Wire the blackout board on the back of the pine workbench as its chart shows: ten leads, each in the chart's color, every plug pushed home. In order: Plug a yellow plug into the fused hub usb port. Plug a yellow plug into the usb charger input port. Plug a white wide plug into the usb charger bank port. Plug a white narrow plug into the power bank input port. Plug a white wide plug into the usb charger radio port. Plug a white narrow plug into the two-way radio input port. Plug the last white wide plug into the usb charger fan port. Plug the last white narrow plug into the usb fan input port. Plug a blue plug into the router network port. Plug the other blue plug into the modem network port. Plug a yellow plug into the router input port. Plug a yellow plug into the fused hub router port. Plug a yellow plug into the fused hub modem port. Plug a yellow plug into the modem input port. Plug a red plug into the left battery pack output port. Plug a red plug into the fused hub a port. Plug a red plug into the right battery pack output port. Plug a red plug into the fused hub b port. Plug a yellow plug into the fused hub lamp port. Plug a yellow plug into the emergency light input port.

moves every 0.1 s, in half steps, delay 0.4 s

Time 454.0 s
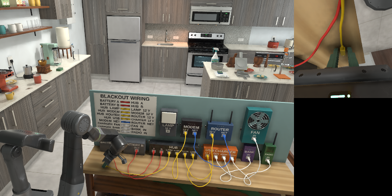C523 R433744533454587519462500408022e419628470

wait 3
R500492500
R500478500
R502458499500502500500
R510444499500504500500
R529440500500512500500
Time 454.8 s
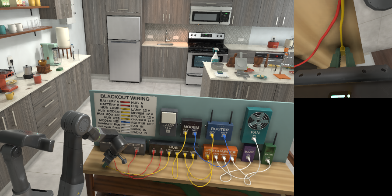C523 R433744533454587519462500408012e419628469

R553444503500520500500
R576450505500528500500
R591456505500534500500
R599458504500538500500
R601458504500540500500
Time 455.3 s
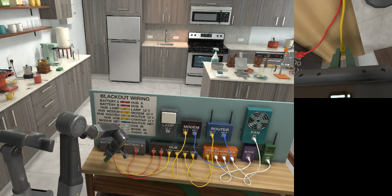C523 R440730534456587523454500411012e416626462

R602458506499538498500
R600458506499538498500
R600460508500538500500
R601460510500538500500
R601462512500538500500
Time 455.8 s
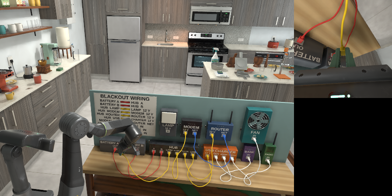C523 R466719535466587536427500432012e421626461

R602462514501540498500
R602464514501540498500
R600462515499538498500
R602462514500538500500
R602462514502538499500
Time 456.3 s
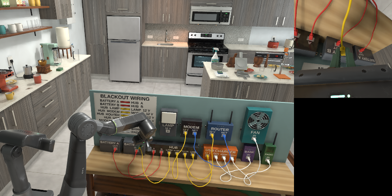C523 R494708539480587546408499462012e430629464

R598464515502538499500
R589468520499534498500
R570478525499526498500
R548488530501518498500
R525494528502510499500
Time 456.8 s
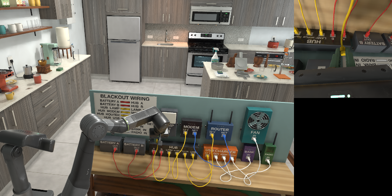C523 R519699542496587550400499493012e439632469

R508498521
hold
R496500501
hold
hold
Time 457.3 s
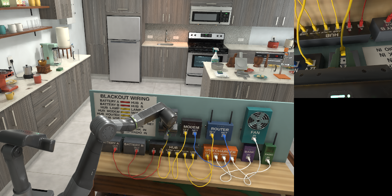C523 R534695549505587550401499511012e448638475

hold
hold
hold
R495496497
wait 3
R503500516498500499500
R505500532496500499500
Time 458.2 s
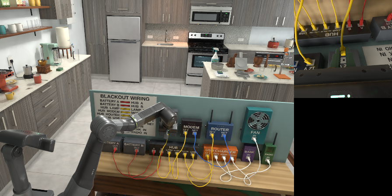C523 R533695550505587550401499511012e449638476

R506500534
R503498526
R500496521500500500500
R499496519
R501498516
R500500515
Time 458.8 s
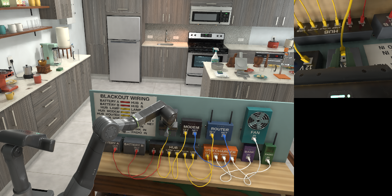C523 R535696556505588548401500511012e451642481

R501502516
R501502518
R501504518
hold
hold
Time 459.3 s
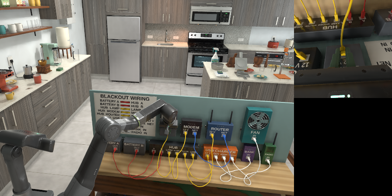C523 R535696560505588547401499511012e453644484

hold
R500502506
R499500502502500499513
hold
R499500502
hold
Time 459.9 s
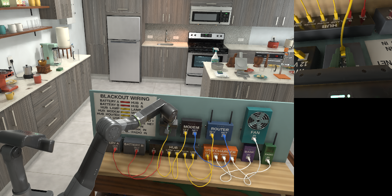C523 R535696561505588547401499511012e453644484

hold
hold
hold
hold
hold
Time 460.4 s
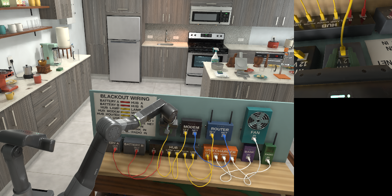C523 R535696562505588548401499511025e453644484

R498486492
R495472483
R487456470
R478448459
R458452448
R437464441
R421474436
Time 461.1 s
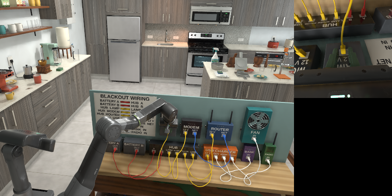C523 R535693560505588548401499511025e452643483

R414480433501500498540
R411482432501500498540
R410482433500500500540
R412484434501500502540
R412484434500500500540
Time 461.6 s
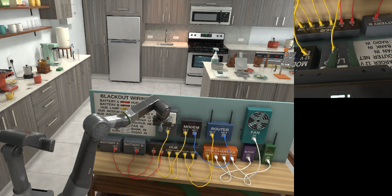C523 R520683545505587548401500511025e434630467

R414484435500500500540
R421484442500500500540
R442490457500500500540
R462494471498500501531
R482496489
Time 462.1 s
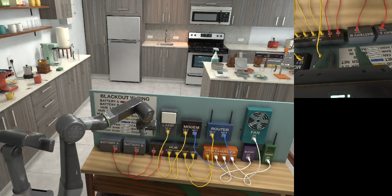C523 R499679529506587550401501511065e416624451

R493498498
hold
hold
hold
hold
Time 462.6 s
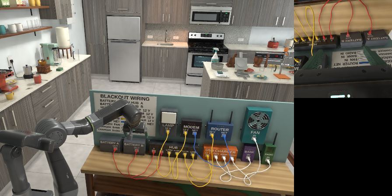C523 R486676518507587549401501512108e403624440

hold
hold
R501500502
hold
hold
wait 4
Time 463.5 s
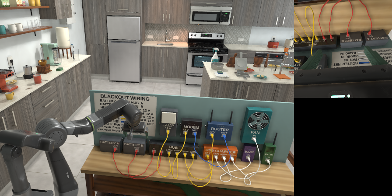C523 R486677519506587549401501512110e403624440

hold
hold
hold
hold
hold
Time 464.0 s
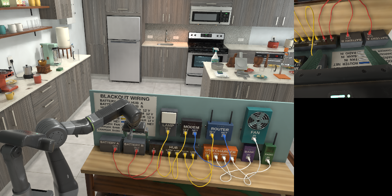C523 R486677519506587549401501512110e403624440

hold
hold
hold
hold
hold
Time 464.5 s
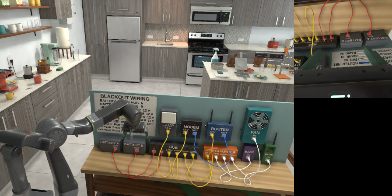C523 R486677519506587549401501512110e403624440

done
